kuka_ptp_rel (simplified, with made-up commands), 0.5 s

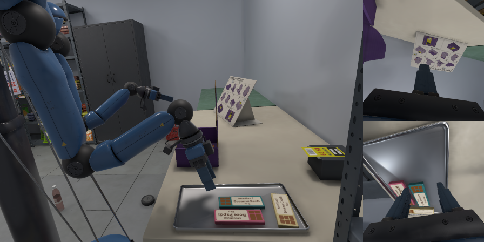R joints 16 1 116 -11 -99 11, 462 -366 867, 23 -26 -94, 52 85 -11, 58. L joints 11 -5 126 21 -56 -20, 577 247 1014, 92 -12 -38, 14 99 0, 0. Torso joints 666. Base. Camera 198 -853 1222, 35 89 -28, 92 -39 -9

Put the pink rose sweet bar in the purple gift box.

R: PTP_REL {A1 8.08, A2 13.18, A3 -14.87, A4 -6.58, A5 -3.24, A6 -8.83}
L: PTP_REL {A1 0.04, A2 0.00, A3 -0.01, A4 0.05, A5 0.00, A6 -0.03}
